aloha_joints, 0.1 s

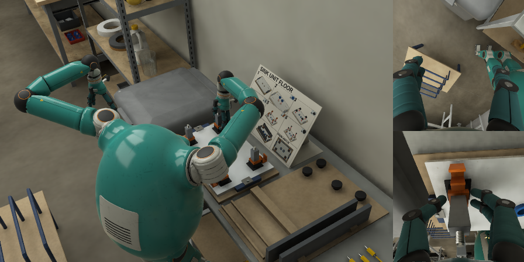R joints 101 24 -83 59 -71 85 -8, 509 20 928, -19 9 -98, -47 -88 1, 45, tips 0 -32 145, 12 31 147, -12 31 147. L joints 101 135 -79 131 -66 93 -71, 221 454 1075, 0 0 -100, 0 -100 0, 126, tips 0 75 145, 12 -74 147, -12 -74 147. Torso joints 473. Base. Camera -770 -807 2158, 61 46 -64, 54 -84 -9
[1.757, 2.350, -1.379, 2.295, -1.159, 1.626, -1.232, 1.00, 0.000, 0.075, 0.145, 0.012, -0.074, 0.147, -0.012, -0.074, 0.147, 1.761, 0.424, -1.445, 1.038, -1.246, 1.482, -0.136, 0.36, 0.000, -0.032, 0.145, 0.012, 0.031, 0.147, -0.012, 0.031, 0.147, 0.473, 0.000, 0.000, 0.000]

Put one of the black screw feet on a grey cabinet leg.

[1.757, 2.350, -1.379, 2.295, -1.159, 1.626, -1.232, 1.00, 0.000, 0.075, 0.145, 0.012, -0.074, 0.147, -0.012, -0.074, 0.147, 1.770, 0.429, -1.440, 1.042, -1.241, 1.491, -0.133, 0.36, 0.000, -0.032, 0.145, 0.012, 0.031, 0.147, -0.012, 0.031, 0.147, 0.473, 0.000, 0.000, 0.000]
